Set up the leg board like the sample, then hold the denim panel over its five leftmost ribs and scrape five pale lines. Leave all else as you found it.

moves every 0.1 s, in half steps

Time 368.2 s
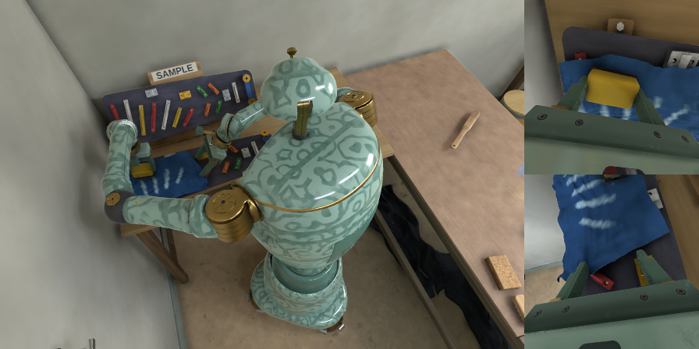C557 R433761431436573475470506595079e528718485 L377757425495600498598505519072e399699357

L390532470494474509500
L397532472493482510500
L415526476
L443508480
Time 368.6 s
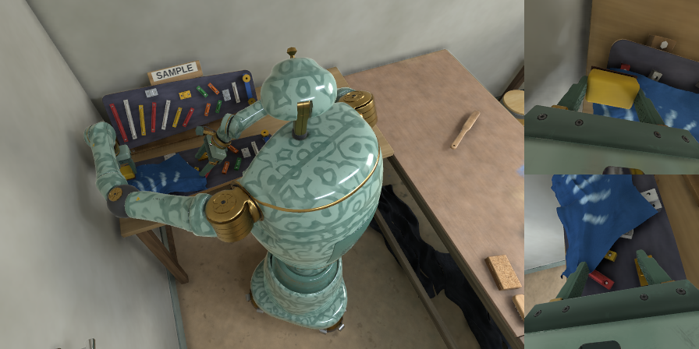C557 R433761431436573476471506595079e528718484 L362757422496600497596505529072e400699362

L464488485
L482486493498498507500
hold
L498496501
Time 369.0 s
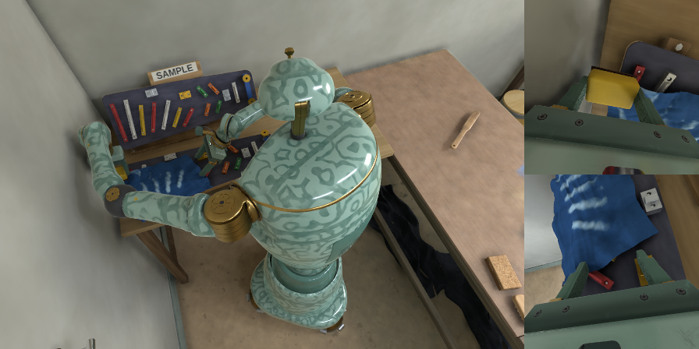C557 R433761431437573476470505595079e528718485 L357755420492600495595509530072e400697361

hold
hold
hold
hold
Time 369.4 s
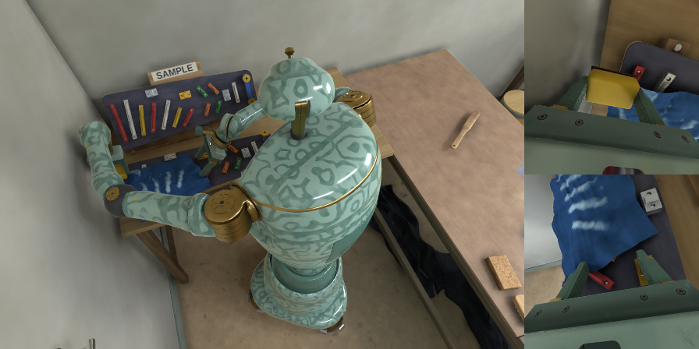C557 R433761431437574476470505595079e528718485 L357754420492600495595509530072e400697361

hold
hold
hold
L502502499
R504532502514498495500 L520500493500498497500
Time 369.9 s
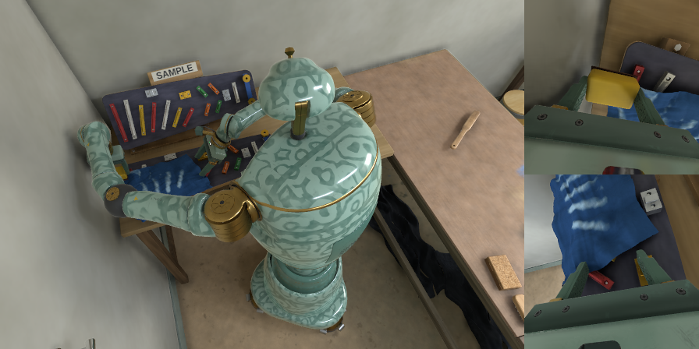C557 R433761431437574476470505595079e528718485 L357754420492600496595509530072e400697361

R504526502520498497500 L540498483504496495500
R504522502524498499500 L552494476504496492500
R504520502526498501500 L558492474504496492500e490490443
R504516502526498501500 L559494476504496492500
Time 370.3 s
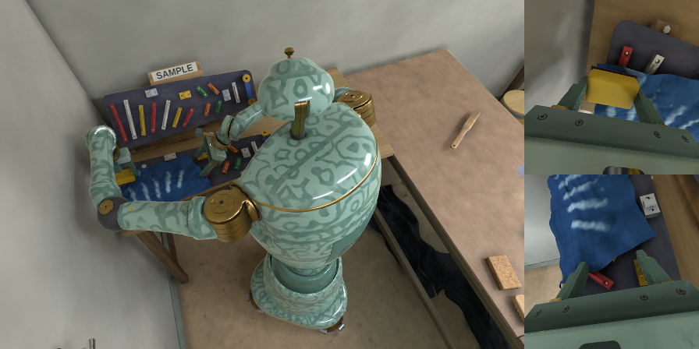C557 R433760431435574483470496595079e527717484 L368753416496600498594505533072e398697350

R504514502526498501500 L555498476503496490500
R503512500526498501500 L537508482502496493500
R504510502523498500500 L521520492502498496500
L509526498
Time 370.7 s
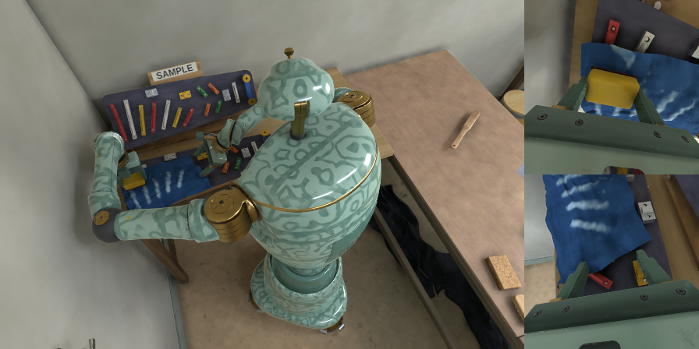C557 R433759430433574491470484594079e524717483 L376754412499600501593500536072e397697343

L502526503499502498500
R502516503 L498516514500508500500
L498510524500512500500
L498510531502514499500
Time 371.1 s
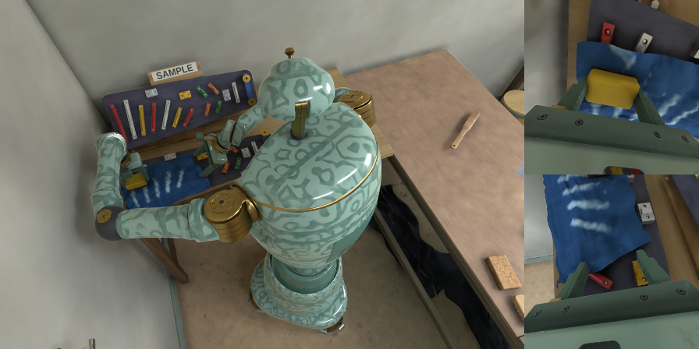C557 R433759430432573493470482594079e524717483 L376757414500600500595500532072e397698346

L497510532502516499500
R502516503506500498500 L500510533502516499500
L500510533500516497500
L501510532500514497500
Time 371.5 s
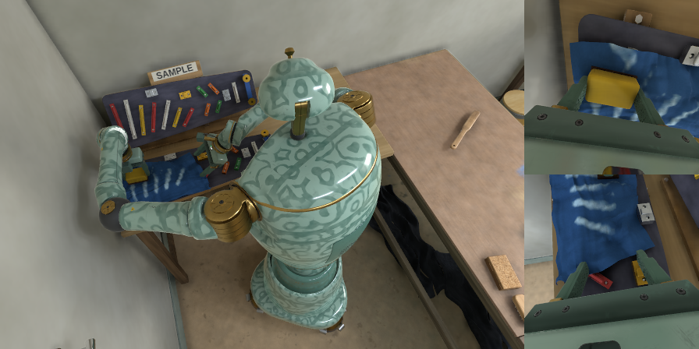C557 R433758430432573493471481594079e524717483 L376757421500600500598501520072e398699353

L500512527502512499500
L502512516502508499500
L500510507
hold
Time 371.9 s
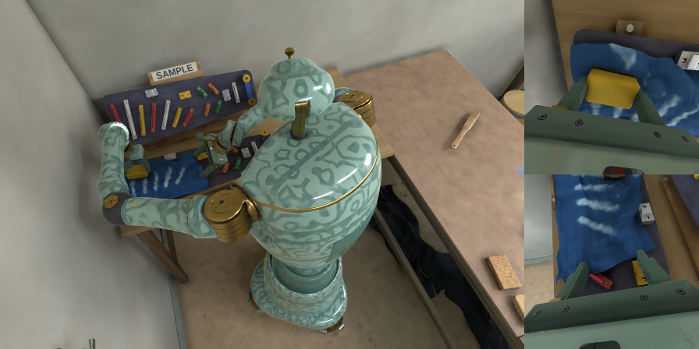C557 R433758430432573493471481594079e524717483 L376757425499600500599501515072e399699356

hold
hold
R501498502
R498480501504498495475
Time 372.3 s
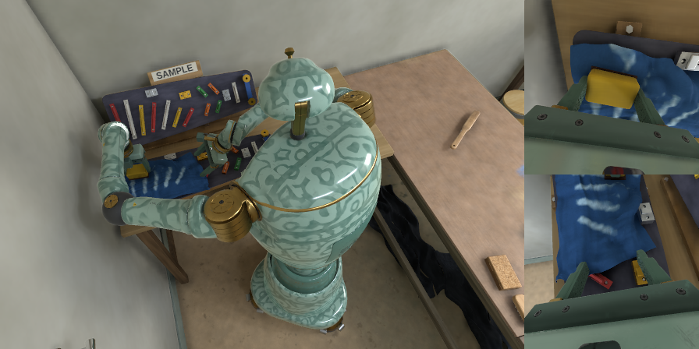C557 R433758430433574494470481594079e524717483 L376757425499600500599501515072e399699356

R485476494498490494500
R475484486492484493500
R464496479486478491500
R458502477480474490500
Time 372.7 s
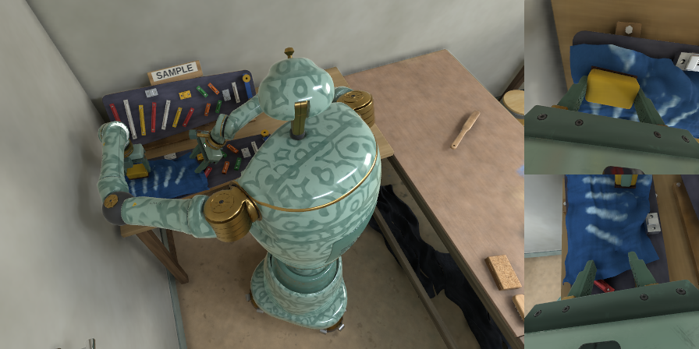C557 R430755428437576485462486592054e520712482 L376757425499600500599501515072e399699356

R460506480481474492500
R468506484482478493500
R477512490489486496500
R485520494496494498500e489504486 L500508497
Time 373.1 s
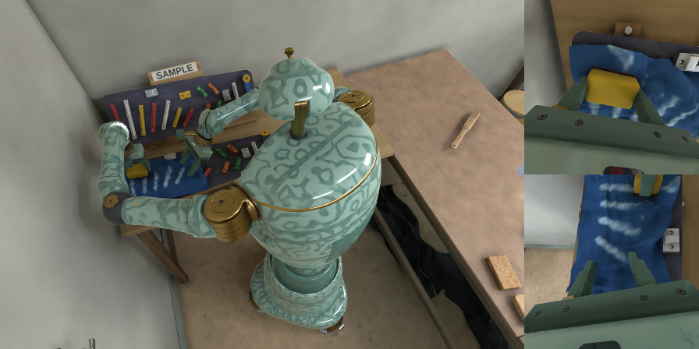C557 R422757424446576464446502584054e515711479 L376757425499600500599501515072e399699356

R492528496 L500496497
R499530498 L502480499
R502530499 L511472502500502500500
R503536500499500498500 L526474505500506503500
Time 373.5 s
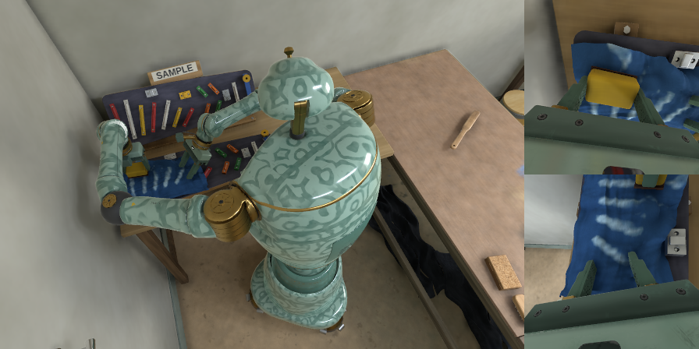C557 R420760424446575463445501584054e515713477 L377753425500600500599500514072e399697356

R503538500 L548488507496510508500
L563498511496514511500
L559502509497512510500
L543502508498510507500
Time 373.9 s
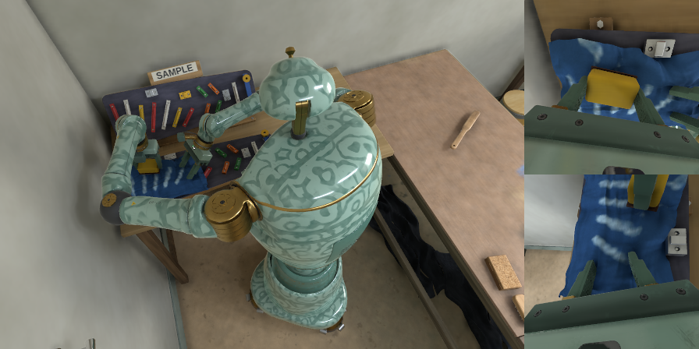C557 R421761424444574462445501583054e515714477 L389752427492600499600508506072e398696355

L521502504
hold
hold
hold
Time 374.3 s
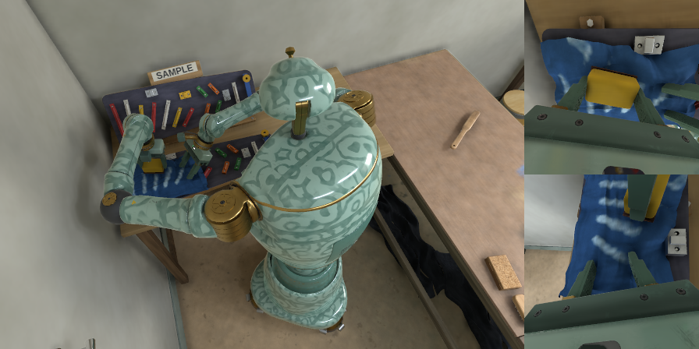C557 R421761424444574462445501583054e515714477 L392752427491600498600509503072e398696356

R503540500 L498518501
R503542500 L498536501
L496540501
L493532500
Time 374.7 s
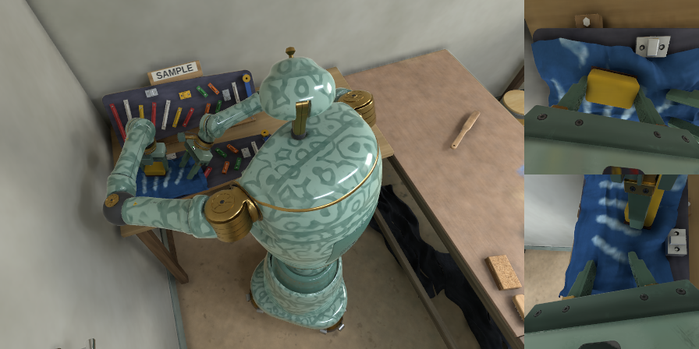C557 R421761424444574462445501583054e516714477 L392757427491600498600509503072e399699356

L483524498500496500500
L466524495500492500500
L444526492500486500500
L425528486498482501500
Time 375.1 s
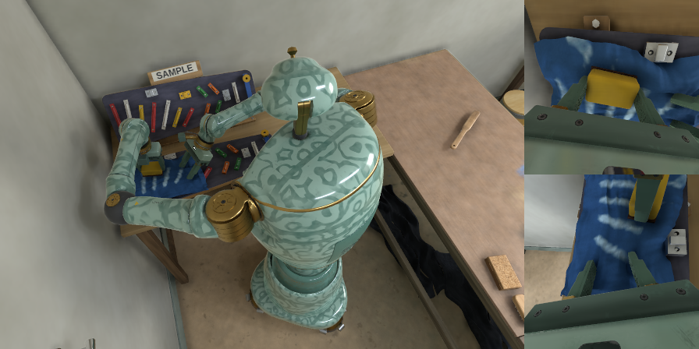C557 R421761424443573462445501583054e515715477 L388757427495600499599505510072e399699357

L406528481498480507500
L394530479496478511500
L392530479495478514500
R491504502500500500500 L521506504499508496500
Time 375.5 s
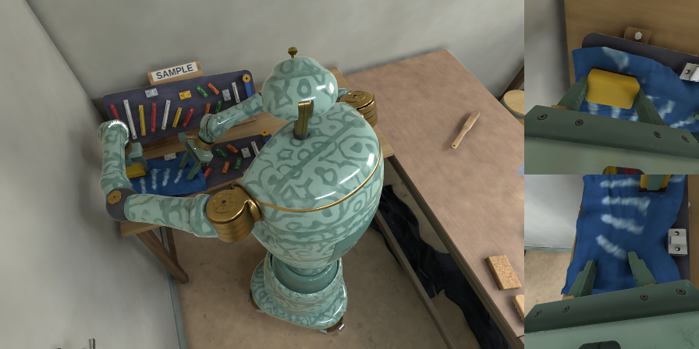C557 R421761424443573462445501583054e516715477 L373757426496600498597505523072e400699359

hold
hold
hold
L500506497
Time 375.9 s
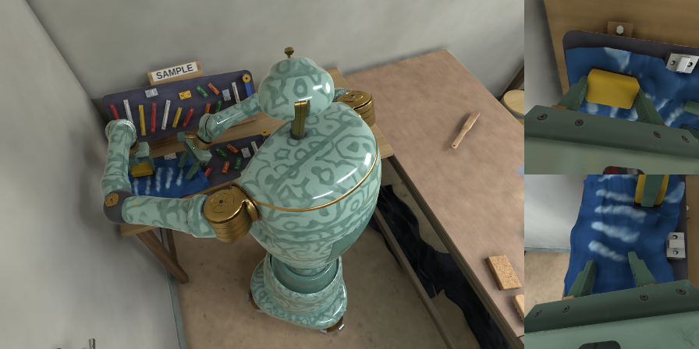C557 R419760424443572462445500583054e516715477 L380757427497600499599503516072e399699357

R500508500499500496500
R503518500500500490500 L505508496498500504500
R508532501501500484500 L509512496497504510500
R511540502501500484500 L502514496497502510500
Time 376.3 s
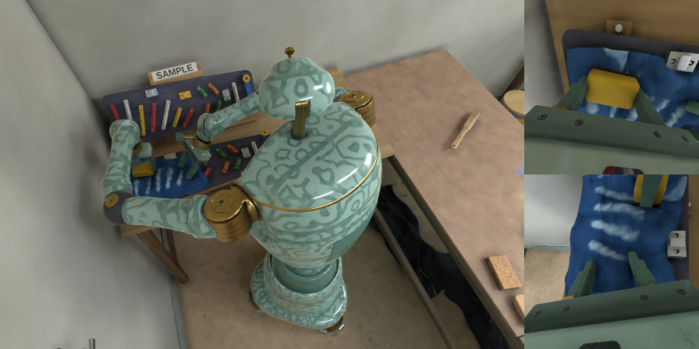C557 R420761424446575462445502583054e515714477 L381757426492600498599508514072e399699357

R510542503499500488497 L488516497497496502500
R510544503500502490509 L476520495497494500500
R510544500 L467526492497492500500
L456528488497490500500
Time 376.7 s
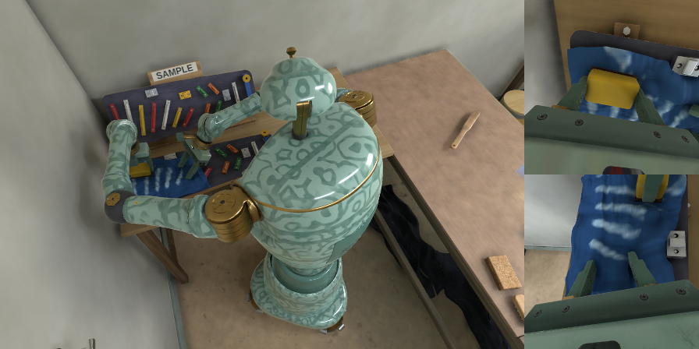C557 R420761424444574462445501583054e515714477 L378757426492600498598508518072e399699358

L446530485497488502500
L437532482495484504500
L427532482494482505500
L417532479494486509500
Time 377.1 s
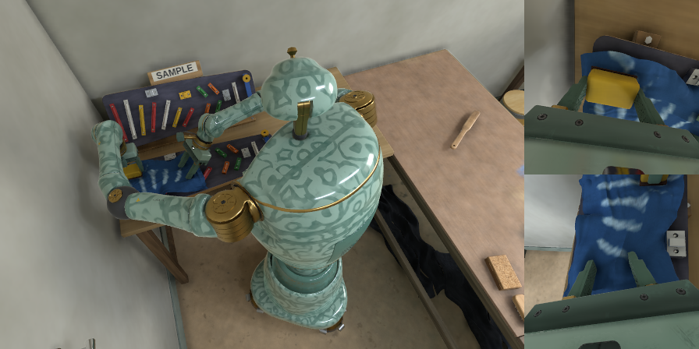C557 R420761424444574462445502584054e515714476 L367757424497600497596504528072e400699361

L413532477494490512500
L433522480
R511544502501500484500 L455508484
L473494488
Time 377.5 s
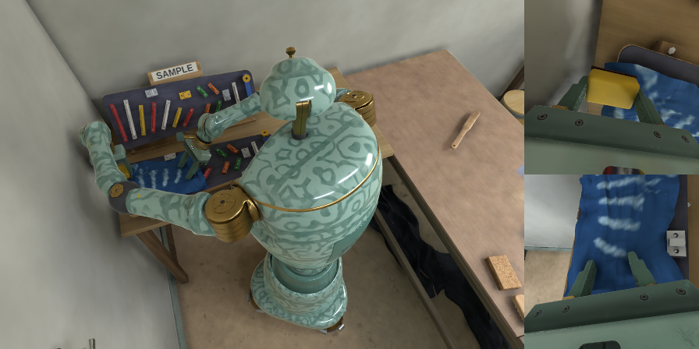C557 R420761424444574462445502584053e515714477 L358756422495600496595506531072e401699365

L485480494
L496478501
hold
L498498501500500500500
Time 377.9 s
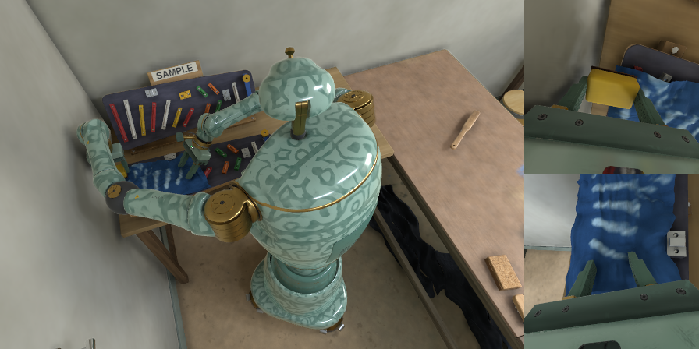C557 R420761424445574462445502583054e515714477 L357753421492600495595509531072e400697363

hold
hold
R511526502 L501494504502500493500
R514500502 L504484505508500484500
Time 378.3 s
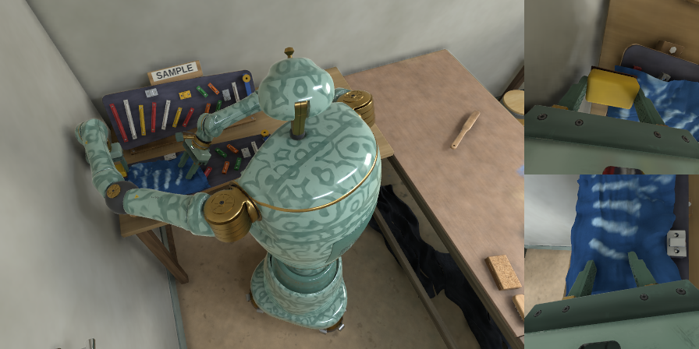C557 R420761424445575462445502583054e515714477 L357753422494600496595507531072e400697364

R526476511 L504464505509500486500
R538452521 L506444501
R550452533503506488500 L518432507
R561470542509512478500 L532434516
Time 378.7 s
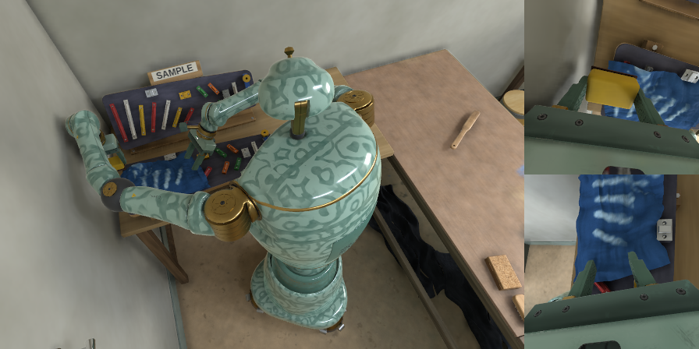C557 R428752429451580465448505585053e518707483 L360740423500600500595500531072e400692363

R574482555511516474500 L553450530499496498500e500470503
R587482563510516473500 L575470544499492498500
R592482566509514476500 L591486552500490500500
R592484566509514476500 L595496554500492500500
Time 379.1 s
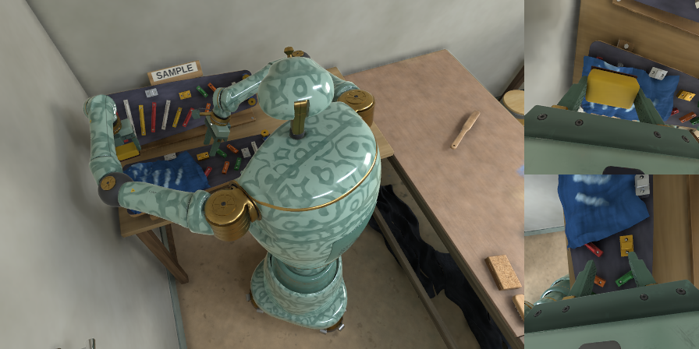C557 R446748443462589476459507591053e528697492 L376735433499600500593501536072e400687364

R592484566511514474500 L595500554499492498500
R593482568511516474500 L595502554499492498500
R593480568511516474500 L595500554502492499500
R595482567511514474500 L595500554502492499500
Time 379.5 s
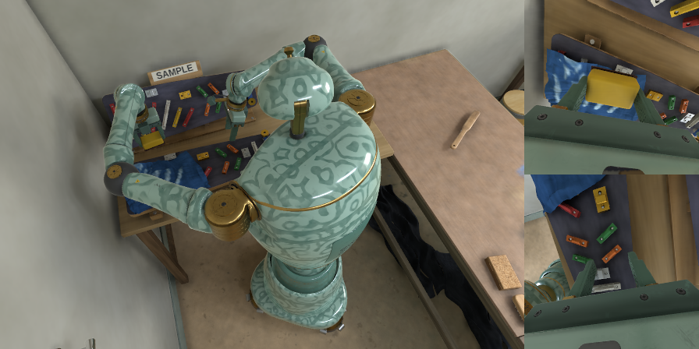C557 R465744457476596487470506595053e540686498 L396735444500600500591500542072e402686371

R593480565509514476500 L595500554500492500500
R595480567509516476500 L595500554500492500500
R593480568512514476500 L594500552500492500500
R591480565512514476500 L590502550500492497500
